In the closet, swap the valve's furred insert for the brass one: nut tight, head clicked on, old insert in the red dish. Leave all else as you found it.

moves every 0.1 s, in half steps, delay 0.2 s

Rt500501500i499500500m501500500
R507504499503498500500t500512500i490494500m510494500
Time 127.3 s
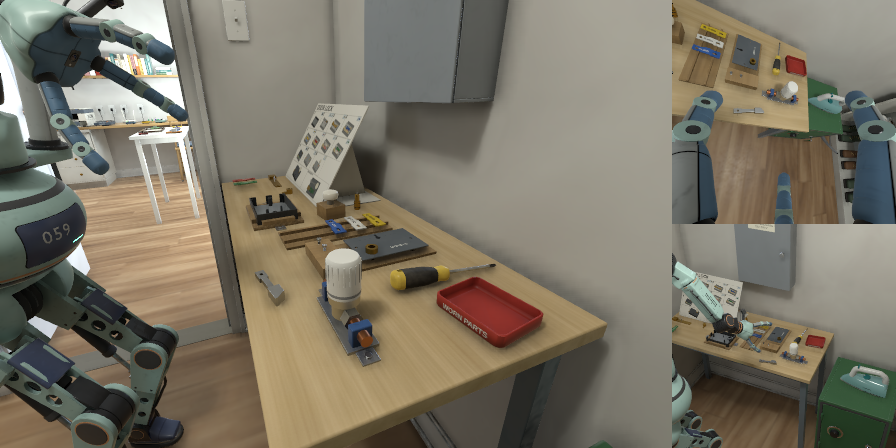C522 R444503349575566499504494400142t500418647i571541647m429541647e360392389

R518512496506494503500
R535520493511490506500t500510499i491495499m509495499
R549526490517484508500t500507499i491495499m509495499
R559532488521478512500t500506500i490495500m510495500
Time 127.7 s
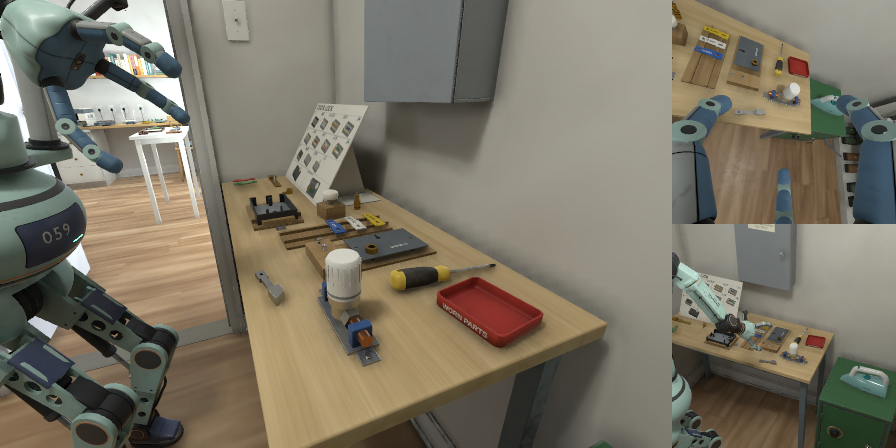C522 R446505348574567503507497400126t500429647i561535647m439535647e362393387

R561536487521476515500t500506500i490494500m510494500
R559534488519476518500t500506500i489494500m511494500
R558532489513474521500t500507500i490494500m510494500
R556532488507474524500t500508500i490494500m510494500
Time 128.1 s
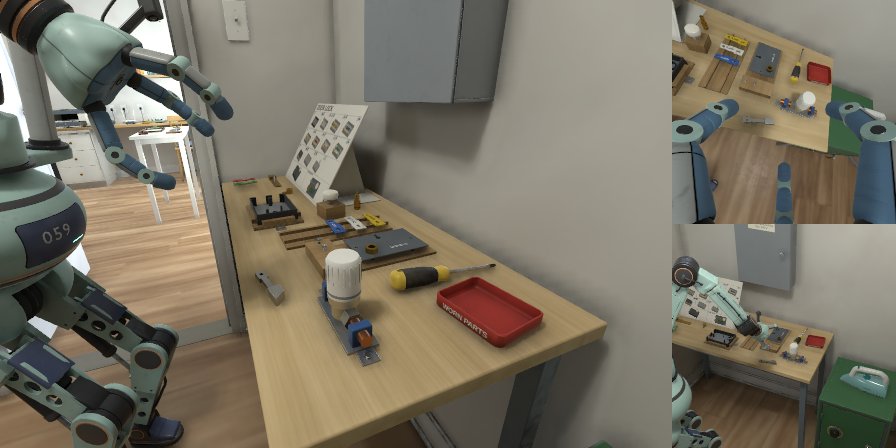C522 R459512346565572525522513403104t500437647i550529647m450529647e376400374

R556532488502476527500t500508500i496497500m504497500
R555528489496478527500t500509500i496497500m504497500
R551526491490480527500t500509500i497498500m503498500
R549526492486484528500t500504500i499499500m501499500
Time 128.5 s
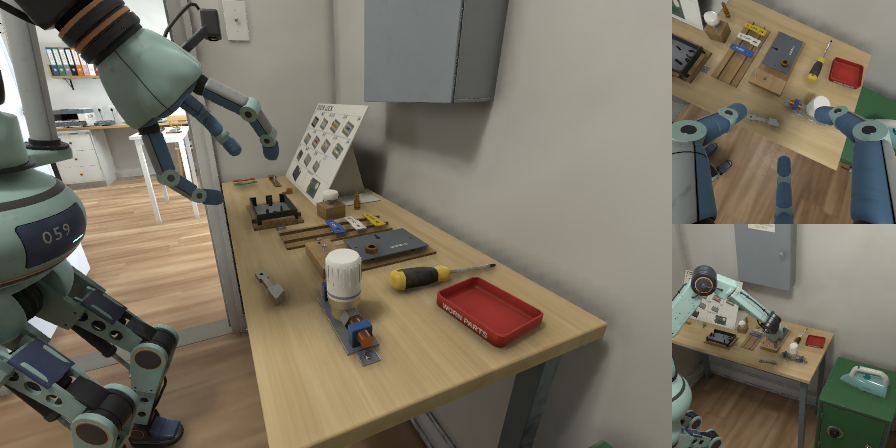C522 R471519345544581539537523410083t500446646i541523647m459523647e390412365

R552528492483486528500t500510499i483491497m517491497
R552528492478488526500t500503500i499500500m501500500
R551526494475492523500t500515498i484491496m516491496
R549526495471496522500t500499501i507504501m493504501
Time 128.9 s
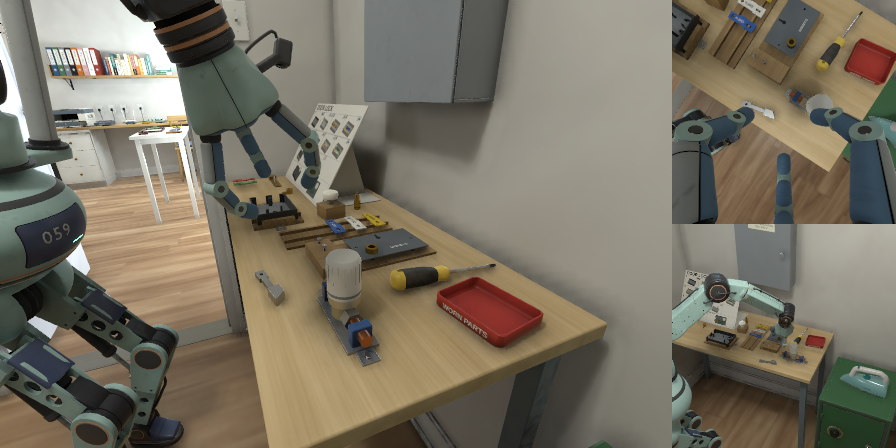C522 R482525343521592534543523413063t500456646i532519646m468519646e402424362

R549528495469498520500
R549530495469500517500t500493501
R547530495470502513500
R538524495477504506500
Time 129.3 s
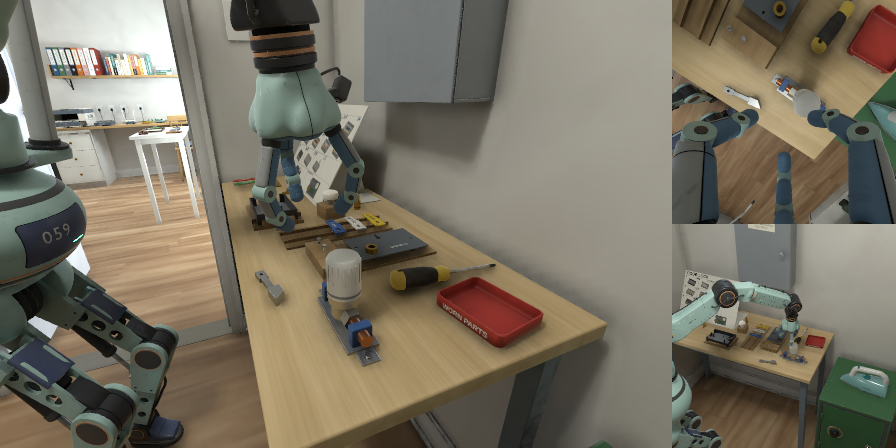C522 R492532341504599514544511411067t500458647i535520646m465520646e413437365

R528520497486502500500
R518512498
hold
R501502499
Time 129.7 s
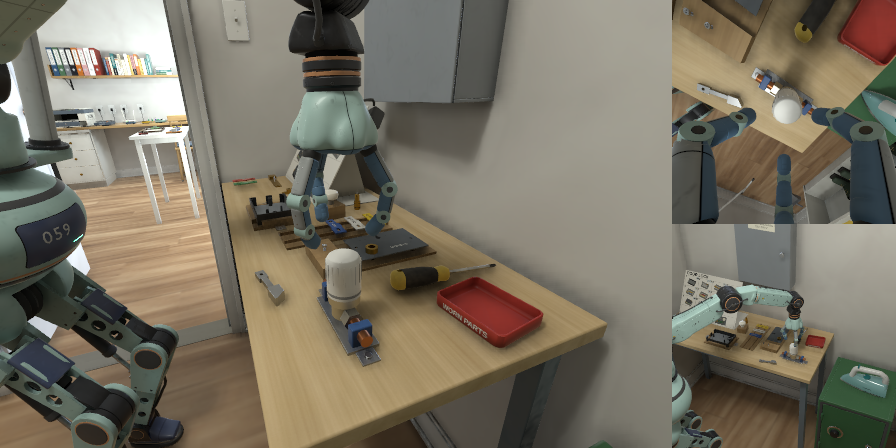C522 R499537340500600500542500409072t500456647i538522647m462522647e420449368

hold
hold
R500502500t500501500i499499500m501499500
R503510503t500505499i494497499m506497499
R503524506t500519495i477487493m523487493
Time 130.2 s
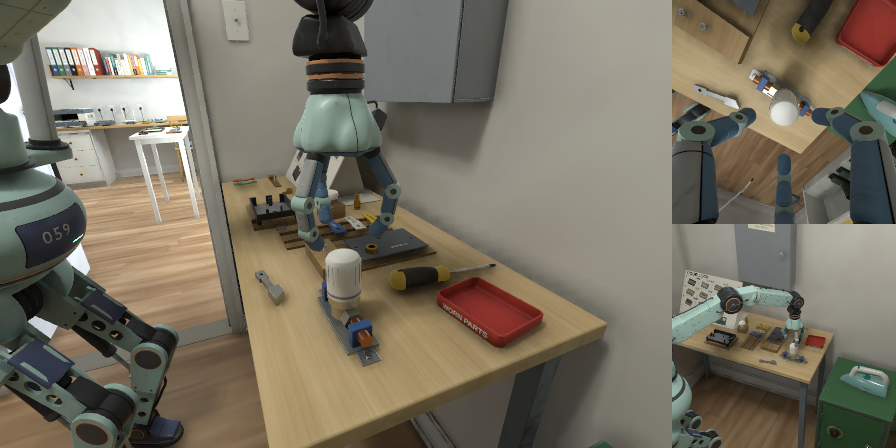C522 R500537340500600500542500409072t500456647i538522647m462522647e421451368

R506542506t500509499i490494498m510494498
R504554504t500497501i504502501m496502501
R503554503
R501548501
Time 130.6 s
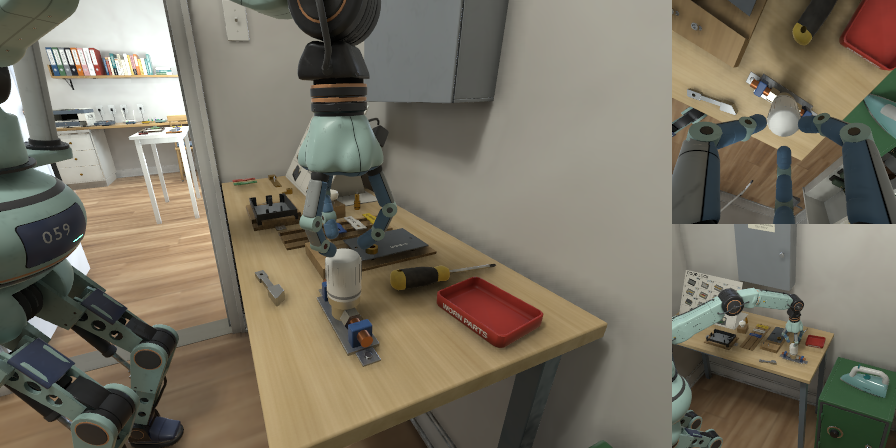C522 R501544341500600500542500409042t500468644i524514643m476514643e422454368

R500536500i504502501m496502501
R500524500
R500512500
hold
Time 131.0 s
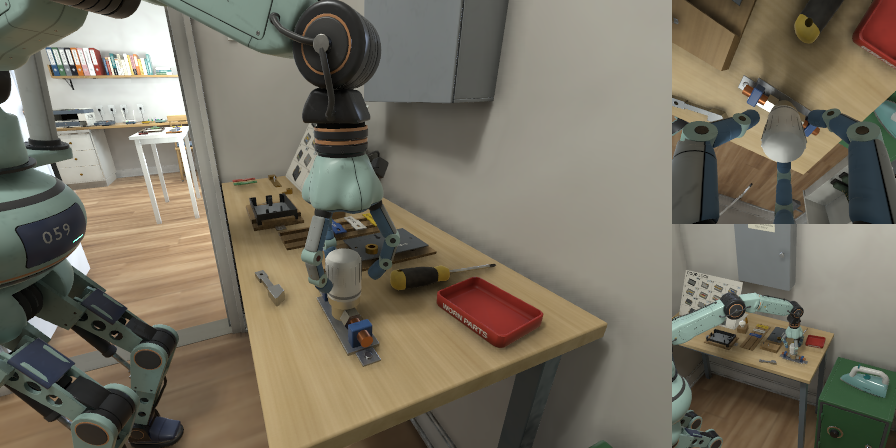C522 R501554341500600500542500409063t500460646i534520646m466520646e423460368

hold
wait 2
Rt500505500i496498500m504498500
hold
Ri496498500m504498500
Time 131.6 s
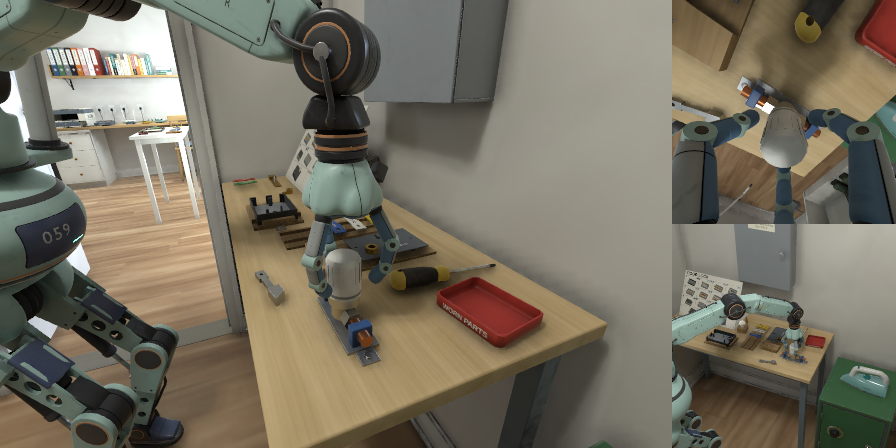C522 R501554341500600500542500409064t500460646i534520647m465520647e424460368

Rt500504500i496498500m504498500
Rt500504500i496498500m504498500
R500500500500502500500t500504500i496498500m504498500
Rt500504500i496497500m504497500
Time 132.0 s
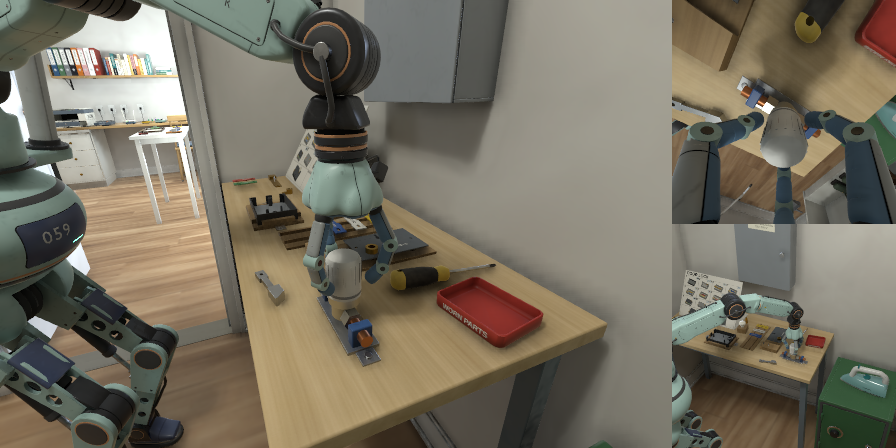C522 R501554341500600500542500409052t500466646i530517647m470517647e424460368

Rt500504500i496497500m504497500
Rt500504500i496497500m504497500
Rt500500501i499500500m501500500
Rt500514495i482490492m518490492
R500498500500502500500t500527487i467481479m534480479
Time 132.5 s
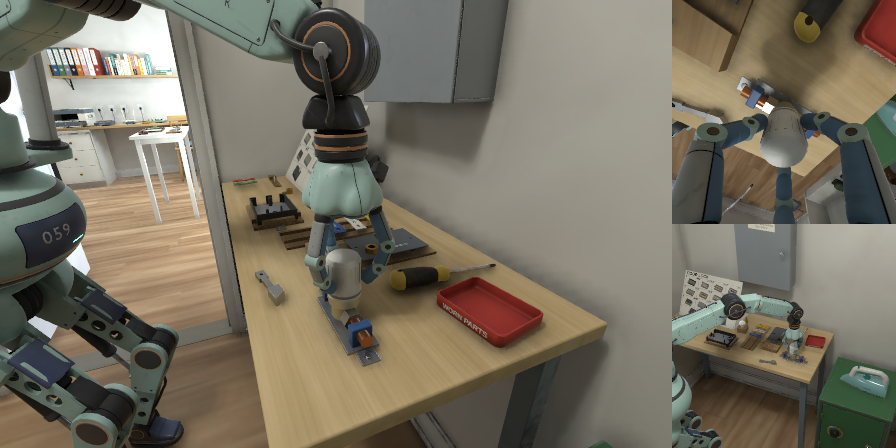C522 R501554341500600500541500409043t500471647i525515647m474515647e424460368

R500490500t500536478i458476466m543475466
R500480500
R503464500m540475467
R499454499t500533480
R494450483500508500500
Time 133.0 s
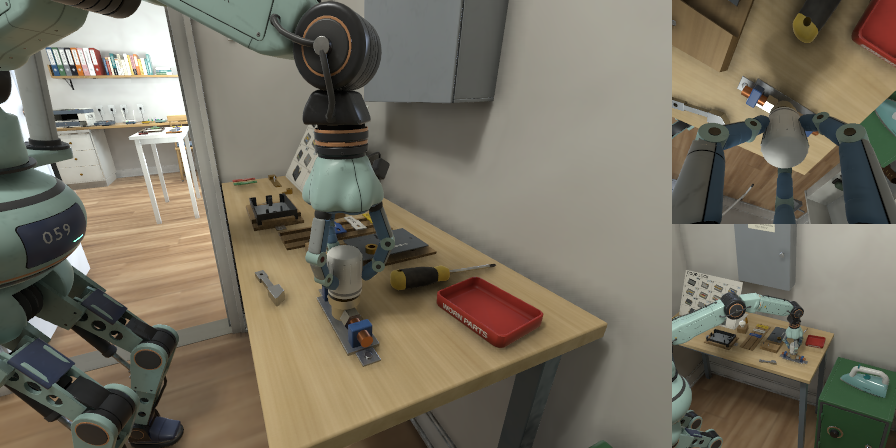C522 R501552341500600500541500409038t500474645i524514646m477515646e423460368

R488444463500518500500
R475464434500526500500
R469494411500532500500
R466520403501536501500
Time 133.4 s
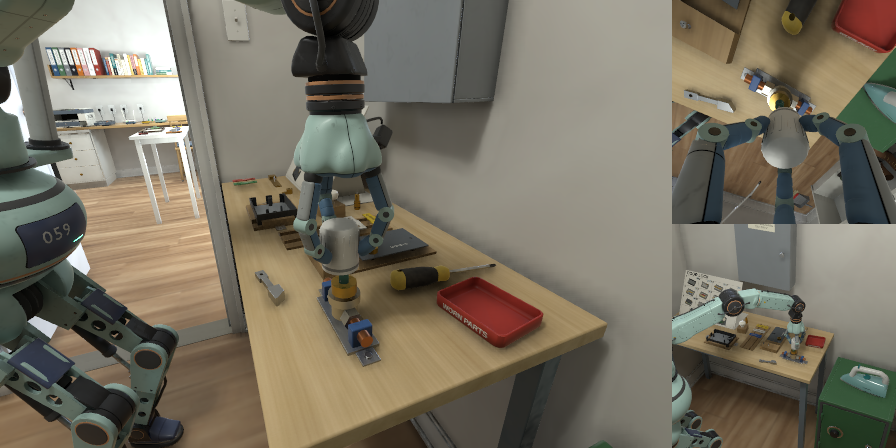C522 R499541336501600500532500405038t500474645i523514646m477515646e421454366

R469538411500538500500
R481566442499536501500
R491590475499534501500
R499592493499526499500
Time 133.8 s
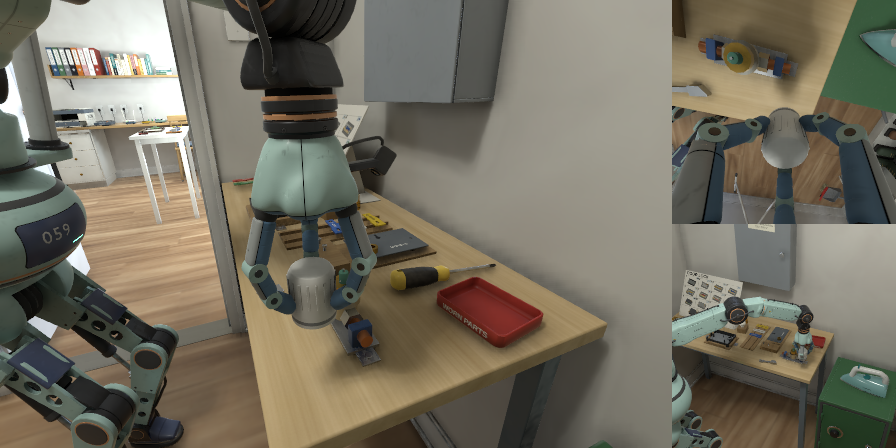C522 R492546316500600500505500400038t500474645i523514646m477515646e418458356

R501572499499514499500
R500550500500506500500
R500530500
R500514500
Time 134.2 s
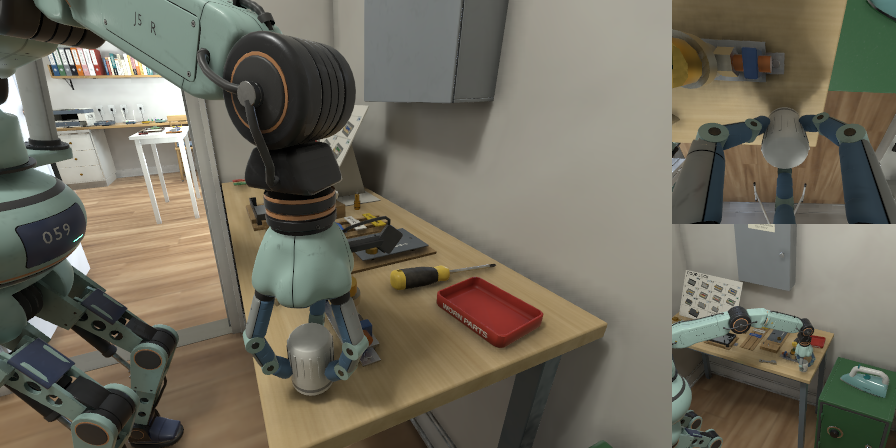C522 R492564314500600500489500401038t500474645i523514646m477515646e420470353

hold
hold
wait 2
Rt500517492i476487487m524485487
R501502501500502500500t500499500i499500500m501500500
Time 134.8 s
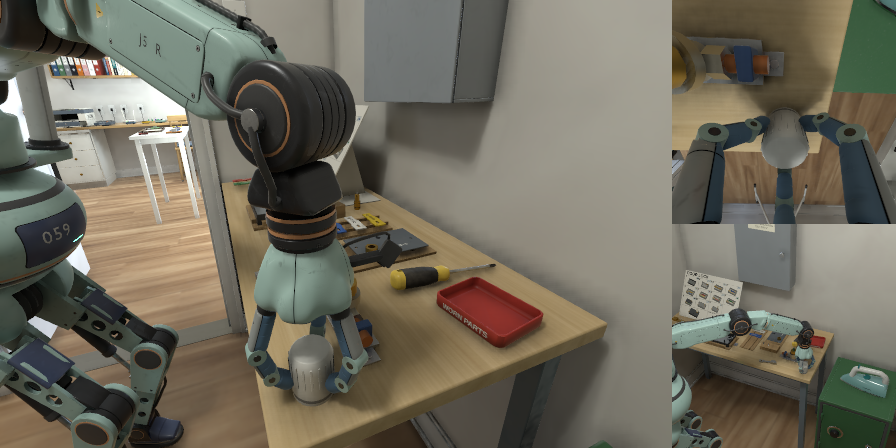C522 R492567314500600500489500401038t500474645i523514645m477514646e420473353

Rt500498500i502501500m499501500
R499498501t500497500i503502500m497502500
R500486500t500493500i506503500m494504500
R500468500500502500500t500491501i507504500m492504500
R499444501500512500500t500494501i505503501m495502500
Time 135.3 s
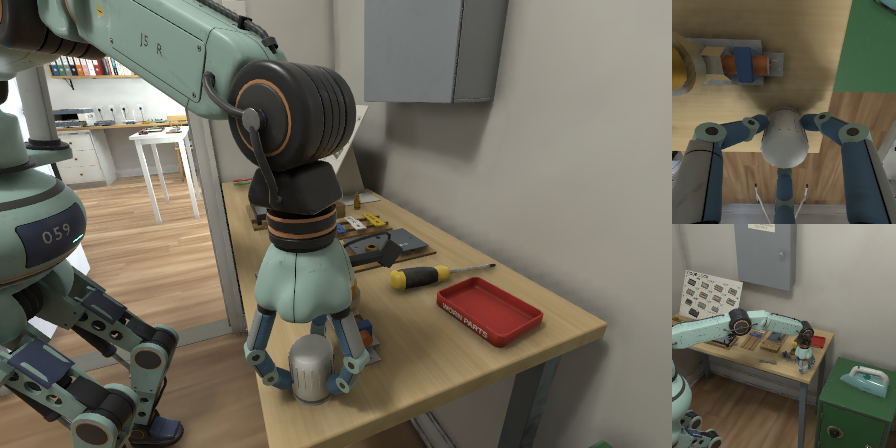C522 R492567315500600500488500401044t500471645i526515646m474516646e420473353

R501428507500522500500
R510434532500528500500
R520448559500532500500
R525464578500536500500
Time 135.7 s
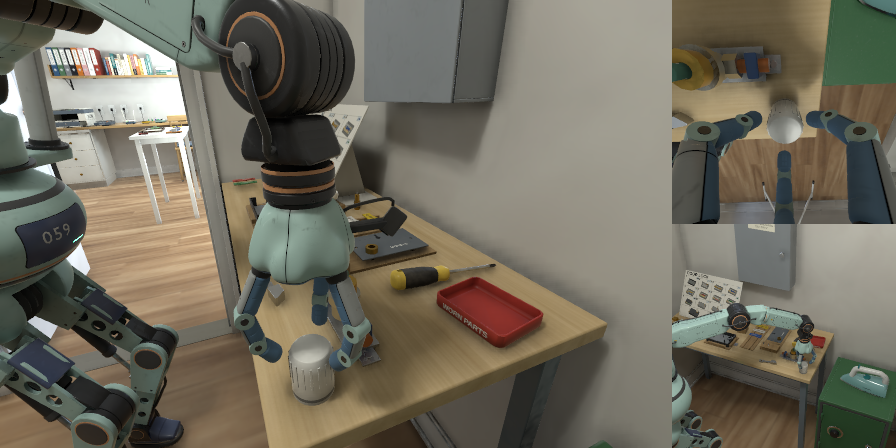C522 R492555315500600500479500402058t500463646i532519647m468519646e419465354

R528480583500536500500
R528498583500536500500
R526512576500534500500
R518534551500530500500
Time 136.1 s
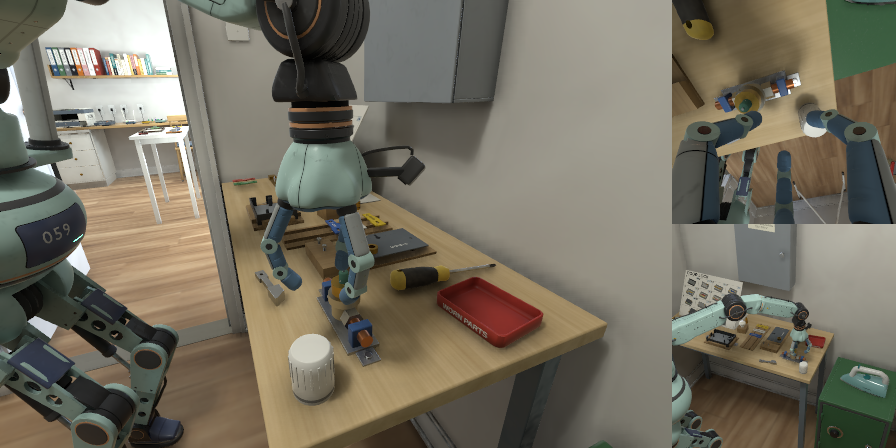C522 R497547330500600500455500411058t500463646i532519647m468519646e421457363

R507552518501522499500
R501548501501516499500
R499532499500510500500
R500516500
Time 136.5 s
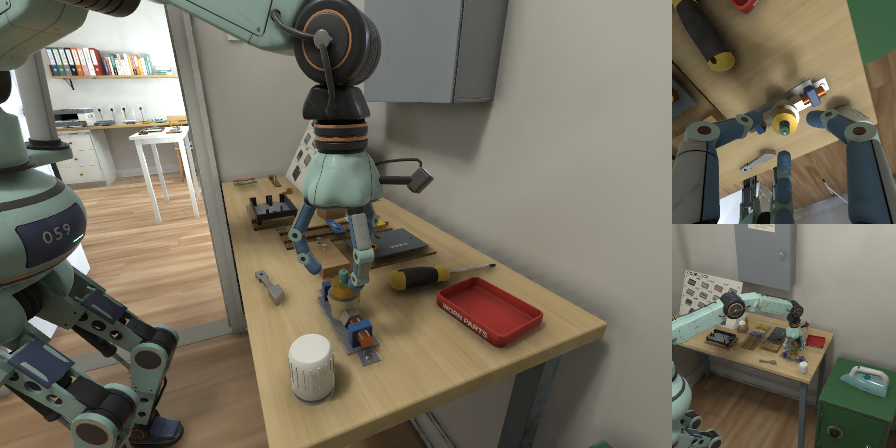C522 R501554342500600500436500423058t500463646i532519647m468519646e424460368

hold
hold
hold
hold
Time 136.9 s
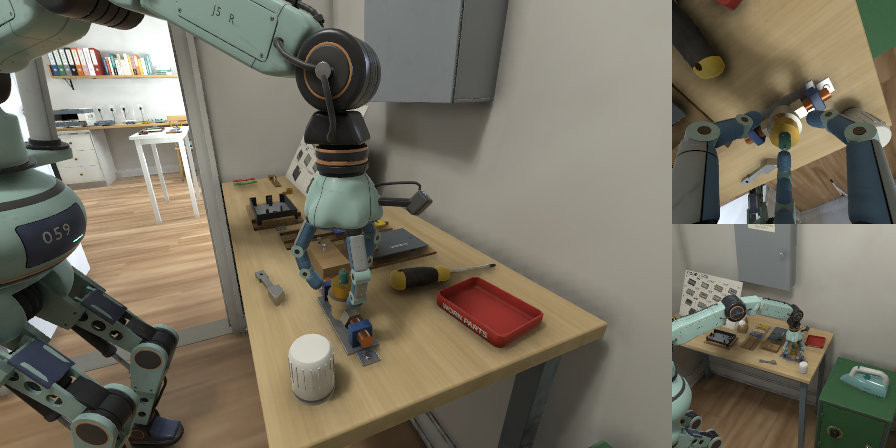C522 R501558341500600500433500426058t500463646i532519647m468519646e424463368

Rt500504500i496497500m504498500
hold
R500500500500498500500t500504500i496497500m504498500
Rt500504500i495497500m504497500
Rt500504500i495497500m504497500
Rt500504500i495497500
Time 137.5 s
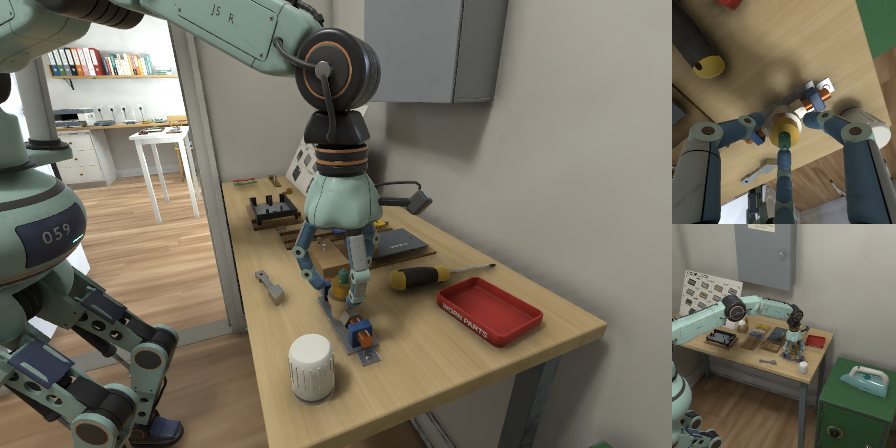C522 R501558341500600500433500425050t500467646i529516647m471517646e424463368

Rt500504500i495497500m504498500
R501500499500498500500t500504501i495497500m504498501
Rt500504501i495497500
Rt500504500i495497500m504497500
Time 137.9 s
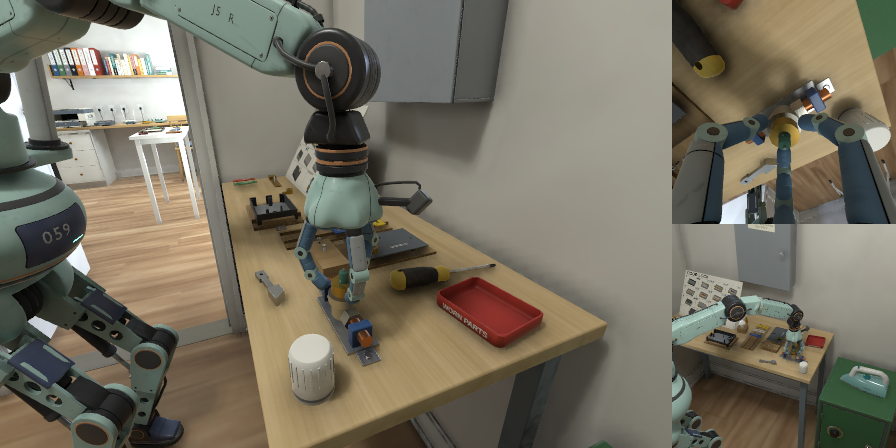C522 R501558341500600500434500425039t500472646i523513647m475514646e424463368

Rt500506500i499500500m505497500
Rt500503499m501499499
R499500501500498500500t500509496i487492493m513493494
Rt500516492i477486487m522488488
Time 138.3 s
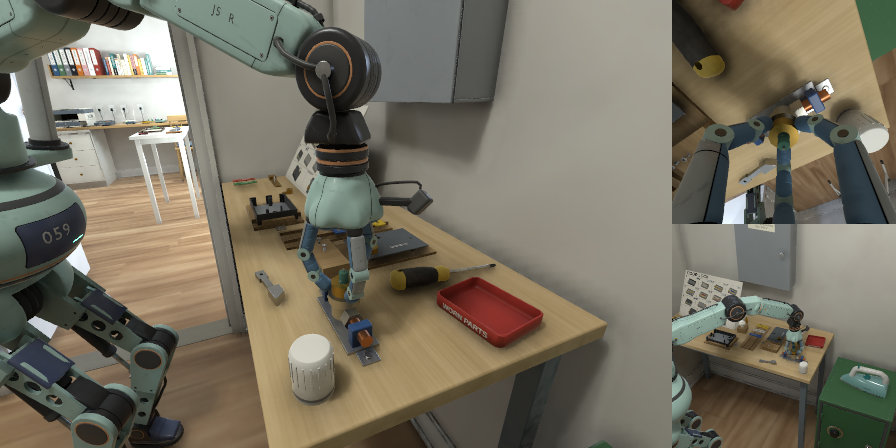C522 R501558341500600500434500425032t500477647i520512648m478512648e424463367

R500500500500498500500t500517492i475486486m523487487
R500500500500496500500t500519491i474485484m525486485
R499500501500492500500t500521490i472484482m528485483
R499500501500486500500t500523487i470482479m531484480
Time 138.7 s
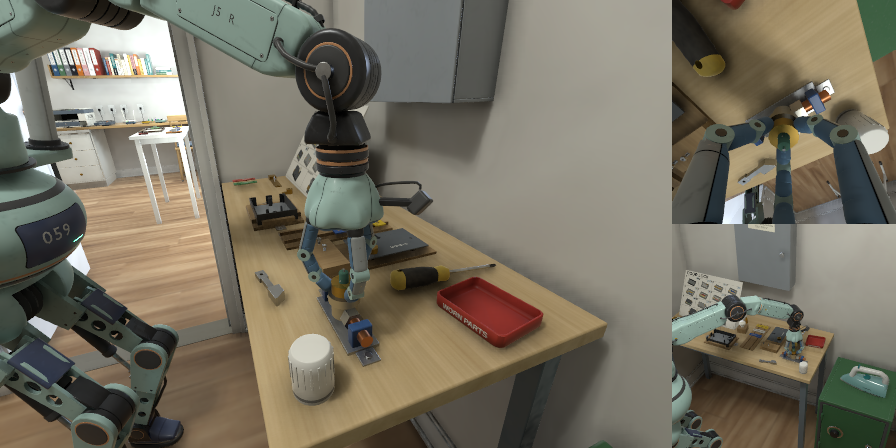C522 R501558341500600500435500424029t500478646i519511646m479511647e424463367

R499500501500480500500m531485480
R499498501500472500500t500523488m532486480
R497498500501464501500
R499498499501454501500
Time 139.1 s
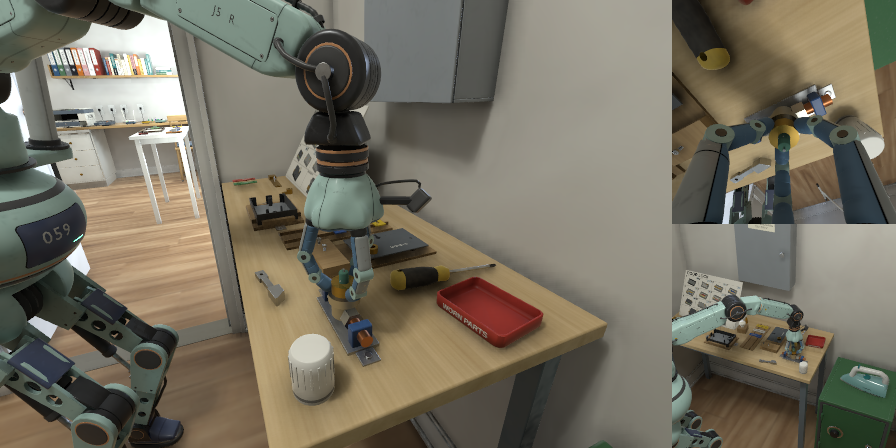C522 R501558341500600500445500417028t500479646i518512646m478509646e424463367

R500498500500440500500
R497498500500426500500i475477480m535490480
R497496500500408500500i478475481m536494480
R499498499500398500500i479471481m536497481
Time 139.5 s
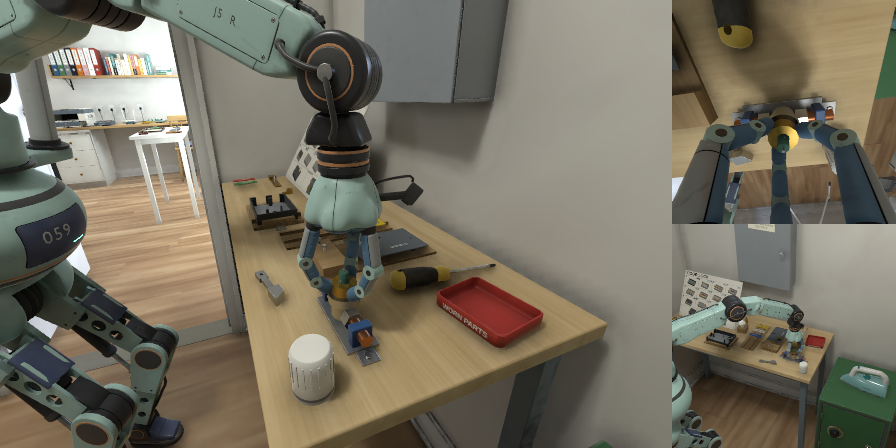C522 R501559341500600500480500402028t500479646i513516645m477505646e424463367

R499498499501392501500i479470480m537498481
R499496499501392501500t500520490i481472483m533499484
R501498501500394500500t500522488i476474480m531494483
R503498503500394500500t500524487i472477479m528489483
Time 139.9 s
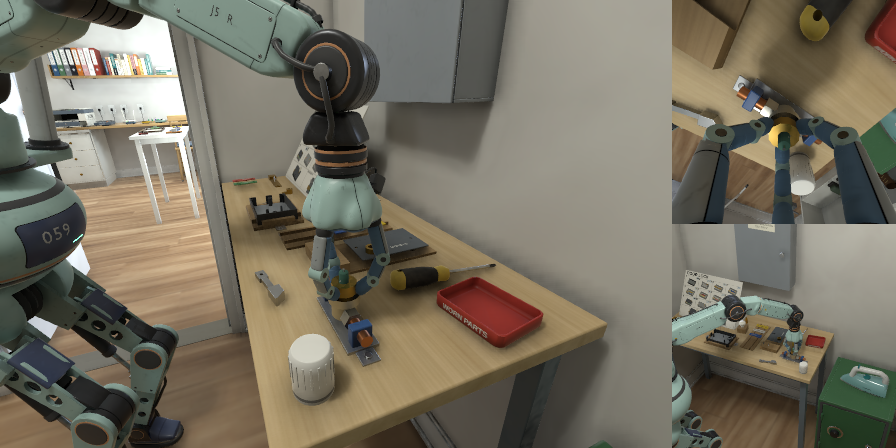C522 R501558341500600500553500415027t500478646i518512646m482510646e424463367

R503498503500394500500i468482479m524486484
R503498503501392501500i467484479m523484485
R501498504500394503500
R501498504499394501500
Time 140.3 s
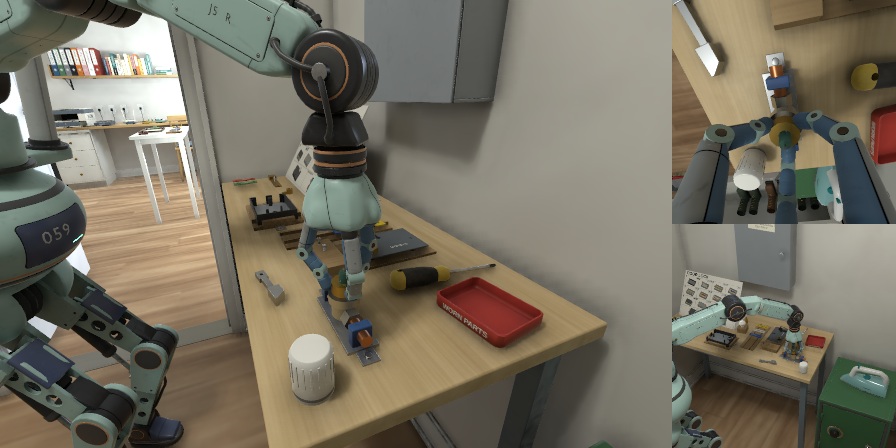C522 R501558341500600500598500479028t500478646i522507647m486514645e424462367

R500498503500394500500
R500498503500392500500i468483479m524484484
R500498503499394501500
R499498501499394501500
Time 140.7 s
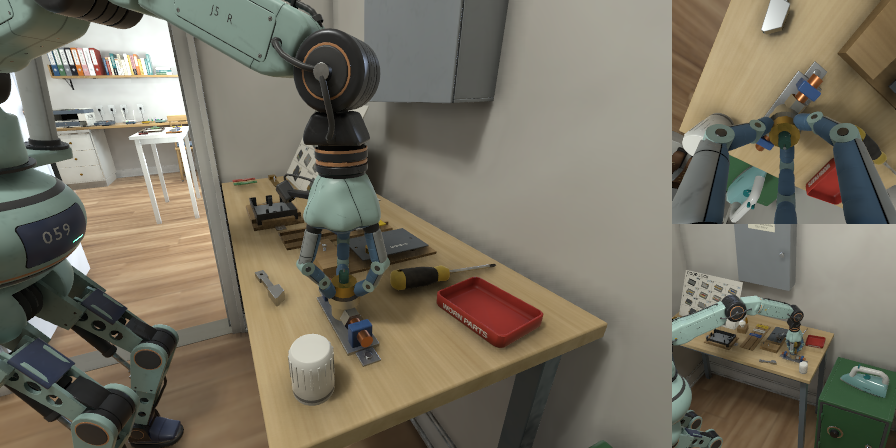C522 R501558341500600500583499556028t500478646i521508647m485513645e424463367

R499498501500394503500i467483478m524484484
R499498501500396503500
R499498501500396500500
R499498499500394500500
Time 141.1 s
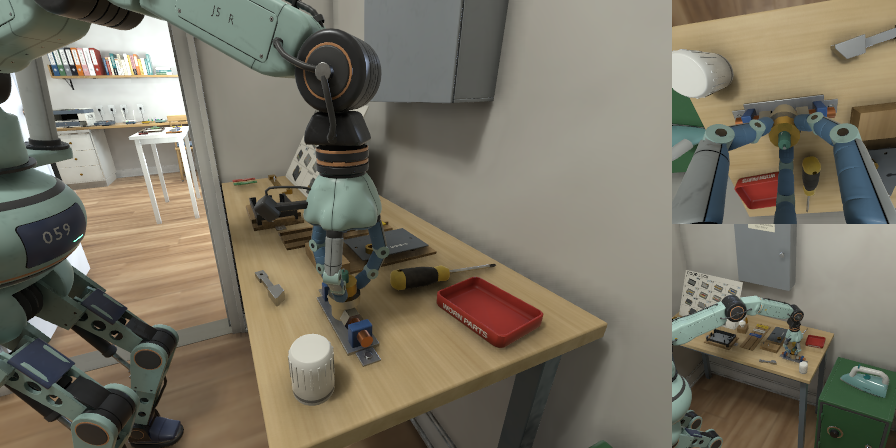C522 R501558341500600500518500598027t500478646i521509647m484513645e424463367

R499496499499392501500
R500496500499396501500t501523488m525483484
R500498500499410499500
R499498499499430499500
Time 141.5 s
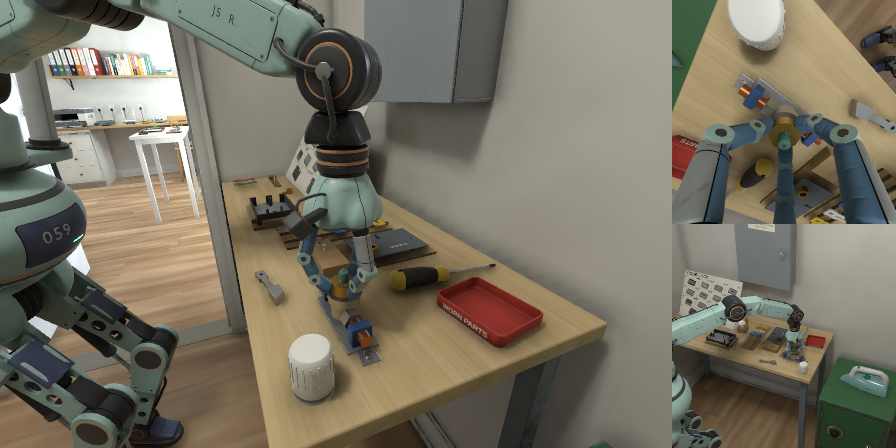C522 R501558341499600501442499582027t500478646i520510647m483512646e424463367

R500498497500462500500t501521489i471483481m522486486
R501498499500488500500t501518491i475485485m519489489
R501498499499498499500t501520490i473483482m522488487
Rt501523488i471481479m526486484
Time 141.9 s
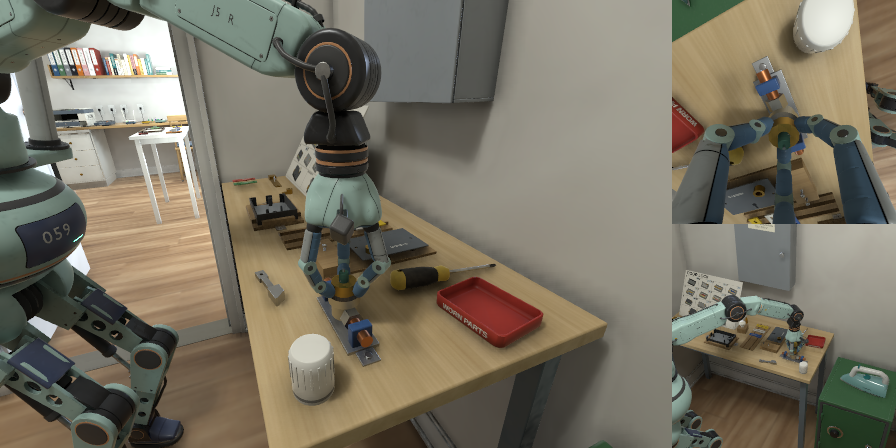C522 R501558341499600501414499551027t500478646i519511647m482511646e424463367

Rt501516493i479486488m518490491
Rt500505498i493495497m506497498
R500498500t500499500i501500500m499500500
Rt500497500i503501500m497501500
R500500500500502500500t500495500i504502500m496502500
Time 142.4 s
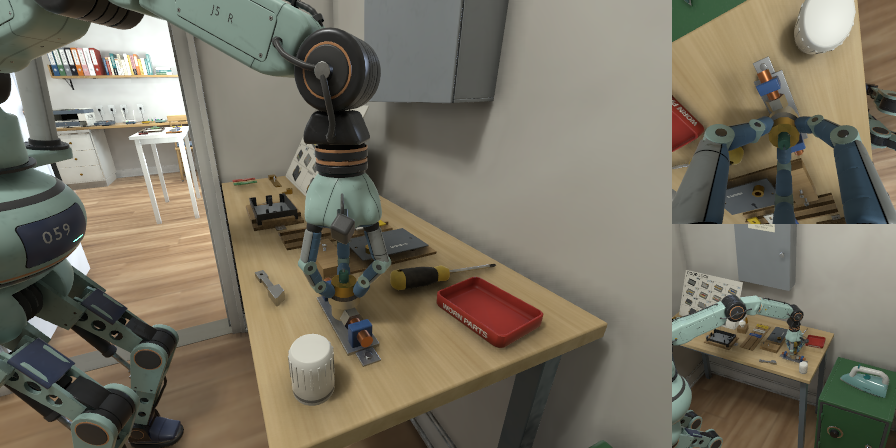C522 R501558341500600500414500551029t500477646i519512647m481511646e424463367

R500500500500504500500t500494499i506503499m495503500
R500500500500510500500t500496500i504502500
R500500500500528500500
R500500500500548500500
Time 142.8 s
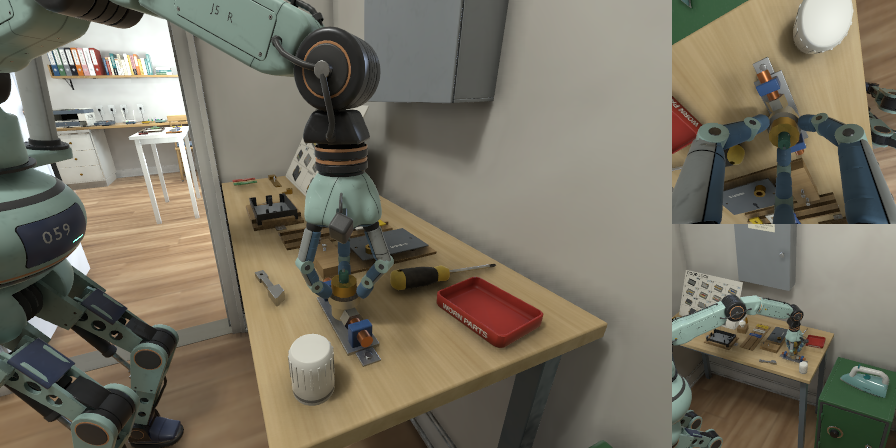C522 R501558341500600500415500553040t500471646i524514647m476514646e424463367

R499500501500572500500
R499500501500592500500
R500500500499602499500
R500500500499602499500
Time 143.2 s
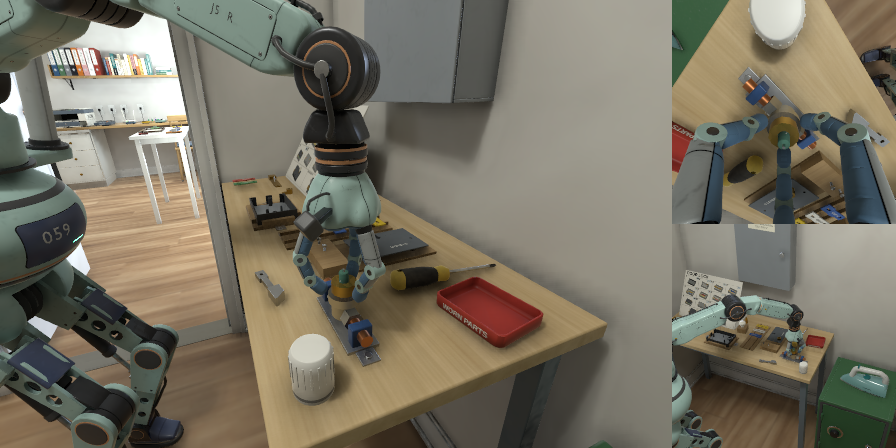C522 R501558341500600500445500584043t500470646i526515647m474515646e424463367

R500500500500602500500
R500502500500600500500
R500502500500602500500
R500500500501602499500
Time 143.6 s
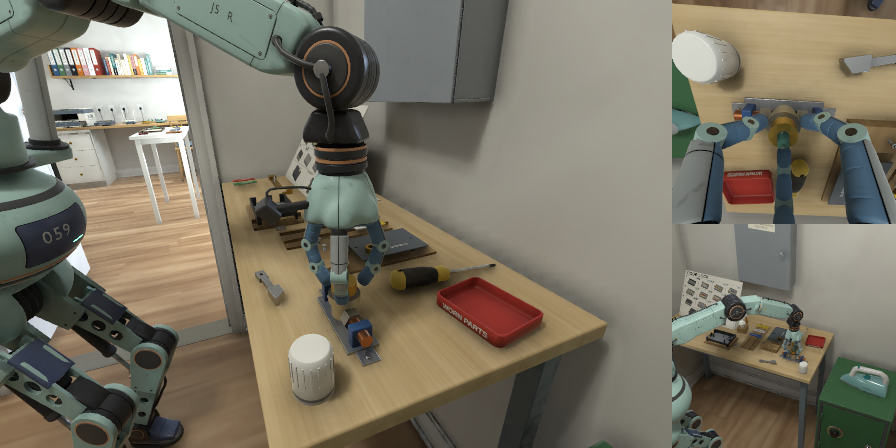C522 R501558341500600500519500598043t500470646i526515647m474515646e424462368

R500498500500602497500
R500498500499602499500
R500500500500600500500
R500502500500602500500
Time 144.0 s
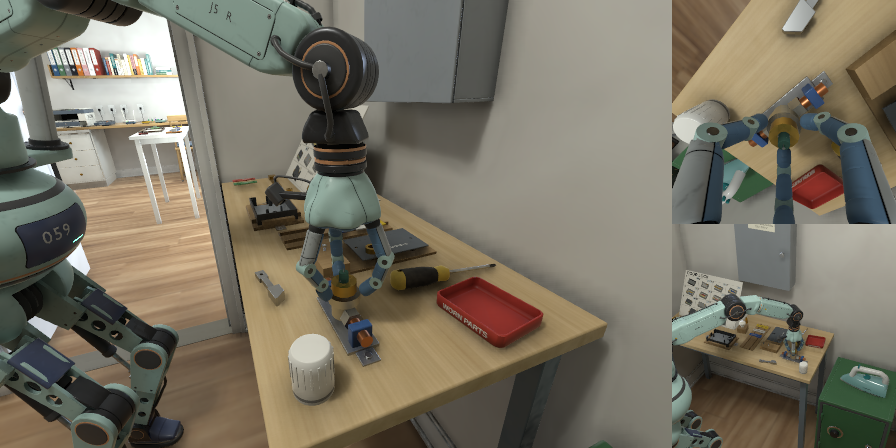C522 R501558341500600500582500558043t500470646i526515647m474515646e424462367

R500500500500604500500
R500500500501602499500
R500500500501600499500
R500500500500602500500
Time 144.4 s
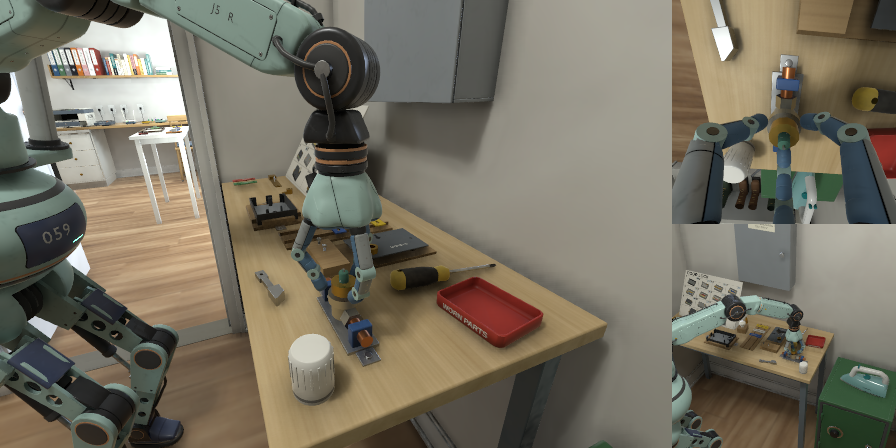C522 R501558341500600500599500484043t500470646i526515647m474515646e424462368

R500500500500602500500
R500500500499600499500
R500500500499602499500
R500500500500602500500
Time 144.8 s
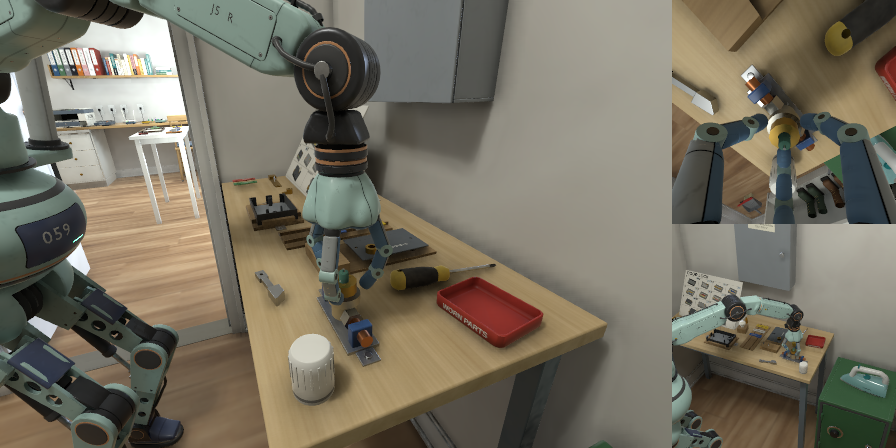C522 R501558341500600500560500420043t500470646i526515647m474515646e424463367

R500500500500602500500
R500500500499600499500
R500500500499600499500
R500500500501600499500
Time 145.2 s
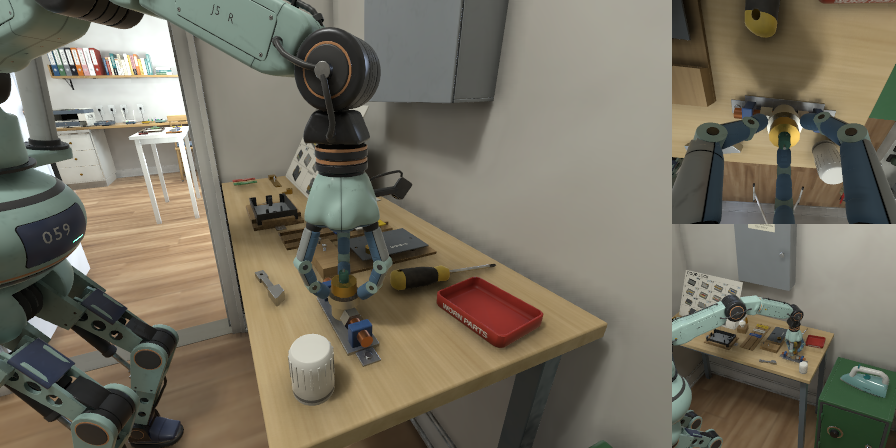C522 R501558341500600500488500401043t500470646i526515647m474515646e424463367

R500500500501586499500
R500500500500566500500
R500500500500538500500
hold
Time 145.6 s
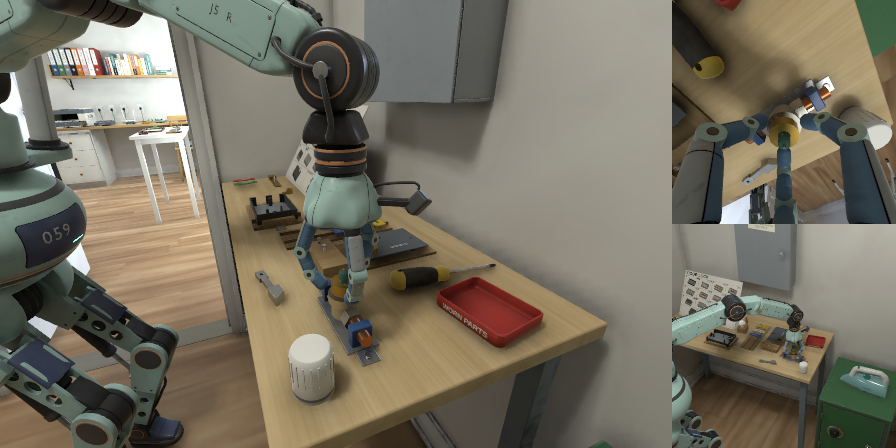C522 R501558341500600500428500431043t500470646i526515647m474515646e424462367

hold
Rt500505500i495497500m504498500
hold
Rt500505500i495497499
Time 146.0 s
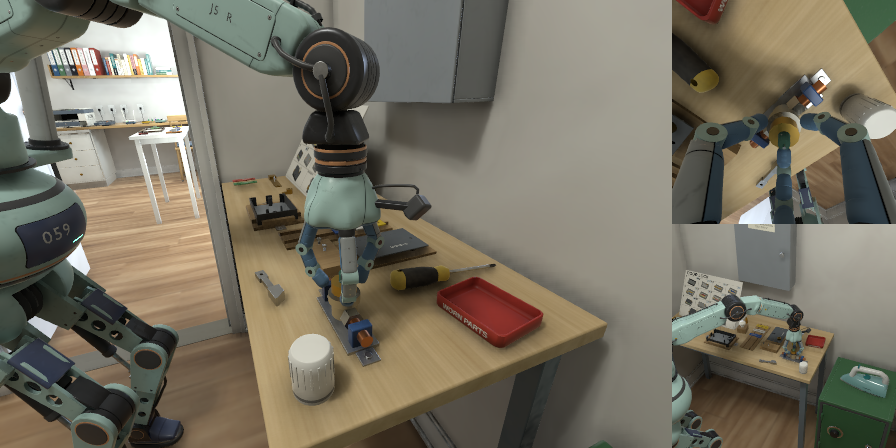C522 R501558341500600501420500439043t500471646i526515647m475515646e424462367

Rt500505500i495497499m504498500
R500500500500498500500t500505500i498499500m504498500
Rt500499500i500499500m504498500
R500500500500496500500t500503499i496497499m503498499
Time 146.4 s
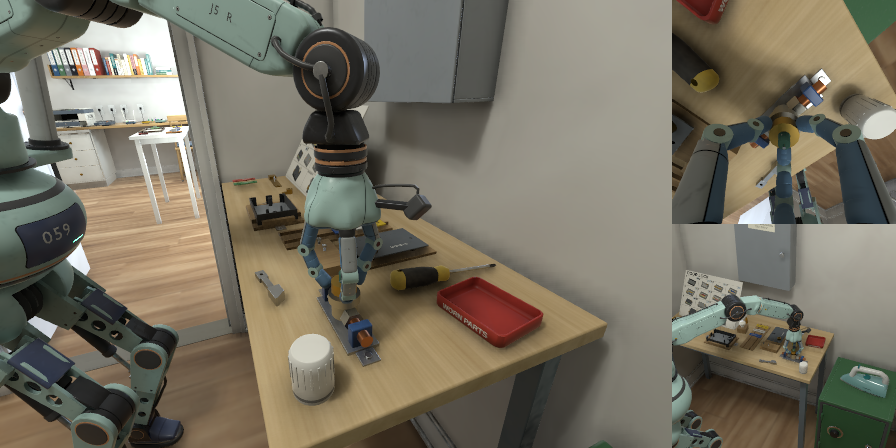C522 R501558341500600501421500439032t500476647i521512647m479512646e424462367

R500500500500490500500t500510496i488492494m510494495
R500500500500472500500t500515494i483490491m515491492
R500500500499452501500
R500500500499426501500m514492493
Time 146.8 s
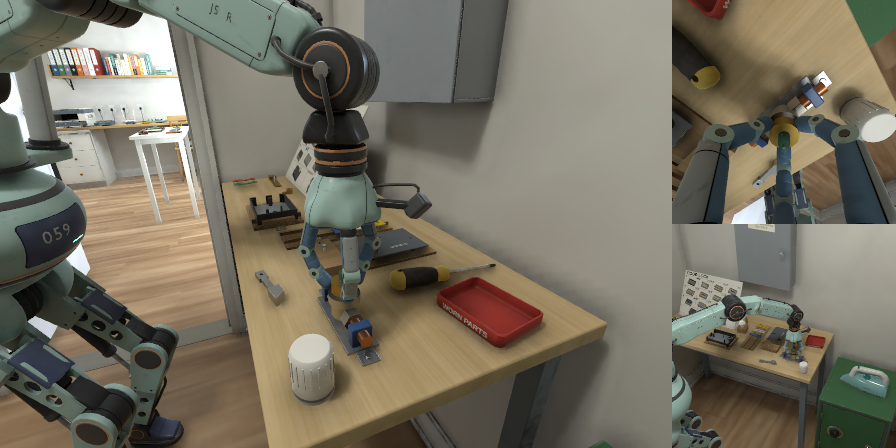C522 R501558341500600501425500434030t500477647i520512647m480511646e424462367

R500498500500408500500i485490493
R500498500500400500500i485489492m515492492
R500498500500400500500t500515493i482488490m518491491
R500498500501398501500t500517493i480487489m520490490
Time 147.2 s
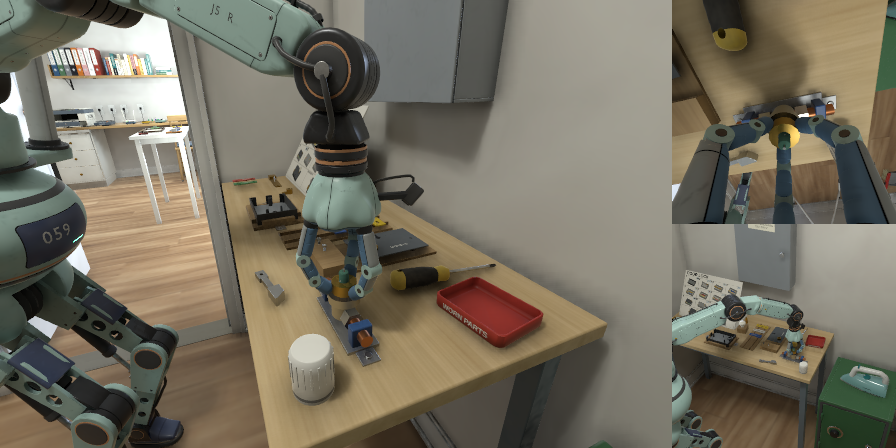C522 R501558341500600500474500403029t500478646i519512646m481511646e424463367

R500498500501398501500t500517492i479486488m520489489
R500498500500400500500
R500498500500398500500
R500498500500398500500
